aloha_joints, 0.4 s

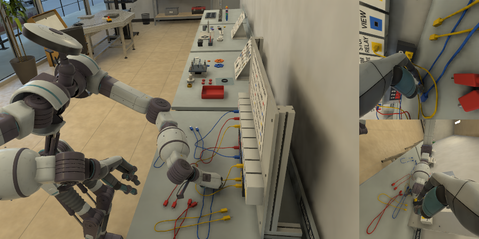R joints 90 106 -68 120 136 -46 -105, 534 -475 1143, 65 4 -76, 1 100 6, 8, tips 21 38 153, 23 79 155, 8 54 93. L joints 90 -6 -89 65 15 -100 54, 796 -164 870, 9 64 -77, -100 6 -7, 1, tips 21 -44 152, 24 -77 154, 9 -54 83. Torso joints 481. Base. Camera 837 -1181 1830, -15 85 -50, 99 14 -6
[1.575, -0.108, -1.551, 1.132, 0.269, -1.754, 0.941, 0.01, 0.021, -0.044, 0.152, 0.024, -0.077, 0.154, 0.009, -0.054, 0.083, 1.579, 1.849, -1.189, 2.095, 2.381, -0.805, -1.837, 0.07, 0.021, 0.038, 0.153, 0.023, 0.079, 0.155, 0.008, 0.054, 0.093, 0.481, 0.000, 0.000, 0.000]

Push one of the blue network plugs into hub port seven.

[1.576, -0.107, -1.550, 1.133, 0.269, -1.754, 0.939, 0.02, 0.022, -0.043, 0.153, 0.024, -0.075, 0.154, 0.009, -0.055, 0.086, 1.579, 1.849, -1.188, 2.095, 2.381, -0.806, -1.836, 0.07, 0.021, 0.038, 0.154, 0.023, 0.079, 0.155, 0.008, 0.054, 0.093, 0.481, 0.000, 0.000, 0.000]
